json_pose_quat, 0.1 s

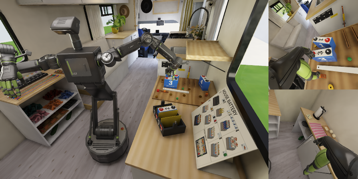R 381 -213 382, 0 -1 -100, 92 39 0, 96, tips 15 -12 123, 21 106 124, 4 106 125, -13 107 122, -28 104 102. L -120 730 155, 0 0 -100, 97 23 0, 56, tips 15 -11 124, 23 -83 125, 6 -82 125, -10 -40 66, -21 -39 59. Base. Camera 910 485 726, -82 -9 -56, -6 100 -7
{"right": {"position": [0.381, -0.213, 0.382], "rotation": [0.003, 0.552, 0.834, -0.002], "gripper": 0.096, "thumb": [0.015, -0.012, 0.123], "index": [0.021, 0.106, 0.124], "middle": [0.004, 0.106, 0.125], "ring": [-0.013, 0.107, 0.122], "little": [-0.028, 0.104, 0.102]}, "left": {"position": [-0.120, 0.730, 0.155], "rotation": [0.001, -0.622, -0.783, 0.000], "gripper": 0.056, "thumb": [0.015, -0.011, 0.124], "index": [0.023, -0.083, 0.125], "middle": [0.006, -0.082, 0.125], "ring": [-0.010, -0.040, 0.066], "little": [-0.021, -0.039, 0.059]}, "base": [0.000, 0.000, 0.000]}

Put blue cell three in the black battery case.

{"right": {"rotation": [0.003, 0.552, 0.834, -0.001]}, "left": {"position": [-0.138, 0.735, 0.154], "rotation": [0.001, -0.683, -0.731, -0.001], "gripper": 0.057, "index": [0.023, -0.082, 0.125]}}
